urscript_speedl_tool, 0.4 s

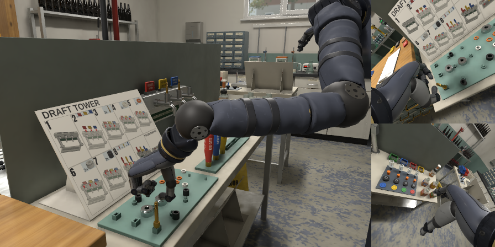R 632 7 1470, 0 100 0, -65 0 76, 96, tips 15 -12 123, 21 106 124, 4 106 125, -13 107 122, -28 104 102. L -70 321 548, 0 100 0, 90 0 -44, 10, tips 18 -29 106, 18 -65 108, 7 -43 74, -10 -40 66, -21 -39 59. Base. Camera 1233, 0 26 97, 100 0 0

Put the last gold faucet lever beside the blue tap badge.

speedl(in_tool([0.000, 0.000, 0.000, 0.00, 0.00, 0.00]), a=5) # right
rq_move(0) # right
set_thumb([0.000, 0.000, 0.000]) # right
set_index([0.000, 0.000, 0.000]) # right
set_middle([0.000, 0.000, 0.000]) # right
set_ring([0.000, 0.000, 0.000]) # right
set_little([0.000, 0.000, 0.000]) # right
speedl(in_tool([0.001, -0.001, 0.008, 0.00, 0.00, 0.00]), a=5) # left
rq_move(227) # left
set_thumb([0.000, 0.000, 0.000]) # left
set_index([0.000, 0.000, 0.000]) # left
set_middle([0.000, 0.000, 0.000]) # left
set_ring([0.000, 0.000, 0.000]) # left
set_little([0.000, 0.000, 0.000]) # left
set_base([0.000, 0.000, 0.000])
